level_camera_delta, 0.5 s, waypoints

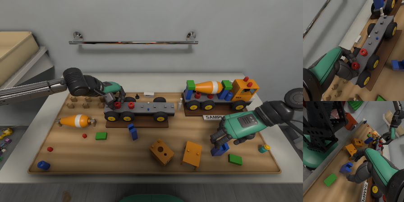R 256 445 185, 1 100 -1, -100 1 -8, 54, tips 15 12 124, 24 81 125, 6 81 126, -10 40 66, -21 39 59. L -149 456 365, -1 100 -1, -51 -2 -86, 32, tips 15 -24 124, 24 -70 125, 6 -70 125, -10 -40 66, -21 -39 59. Base. Head 0 43. Camera 1291, 0 77 64, 100 0 0

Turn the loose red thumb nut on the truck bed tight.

R500500500500501500501t500500500i500500500m500500500r500500500l500500500 L498500501501381501498t500498500i500501500m500502500l500500500 B500501500 E500500
